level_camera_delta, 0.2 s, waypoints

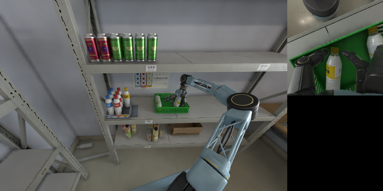R 338 645 777, -21 95 -21, -90 -10 42, 40, tips 0 -33 176, 30 123 158, 0 31 178, -30 125 156. Base. Head -15 34. Camera 1651, 0 56 83, 100 0 0

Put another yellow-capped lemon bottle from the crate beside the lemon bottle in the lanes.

R499519501500500500501t500500500i500501499m500500500r500500500 B500500500
